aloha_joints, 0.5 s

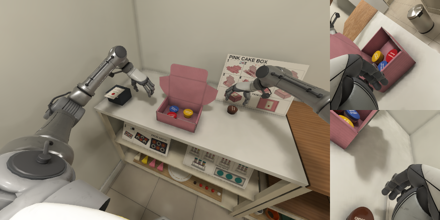R joints 80 33 -72 55 106 -51 -50, 839 -98 951, 20 -5 -98, 25 97 0, 77, tips 11 4 134, 25 98 136, 7 98 136, -11 98 131. L joints 37 57 -9 89 94 -93 -68, 650 416 982, 21 1 -98, -1 100 0, 76, tips 11 -5 134, 25 -97 136, 7 -97 136, -11 -98 131. Torso joints 730. Base. Head 25 43. Camera 132 36 1433, 66 30 -69, 42 -91 0
[0.649, 0.986, -0.157, 1.551, 1.641, -1.621, -1.195, 0.74, 0.011, -0.005, 0.134, 0.025, -0.097, 0.136, 0.007, -0.097, 0.136, -0.011, -0.098, 0.131, 1.397, 0.571, -1.265, 0.954, 1.850, -0.890, -0.872, 0.74, 0.011, 0.004, 0.134, 0.025, 0.098, 0.136, 0.007, 0.098, 0.136, -0.011, 0.098, 0.131, 0.730, 0.000, 0.000, 0.000, 0.428, 0.754]

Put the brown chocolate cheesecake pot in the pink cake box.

[0.650, 0.985, -0.158, 1.549, 1.641, -1.621, -1.196, 0.74, 0.011, -0.004, 0.134, 0.025, -0.097, 0.136, 0.007, -0.097, 0.136, -0.011, -0.099, 0.131, 1.366, 0.557, -1.262, 0.944, 1.834, -0.867, -0.887, 0.67, 0.012, 0.008, 0.134, 0.025, 0.095, 0.136, 0.007, 0.093, 0.136, -0.011, 0.093, 0.131, 0.730, 0.000, 0.000, 0.000, 0.426, 0.755]
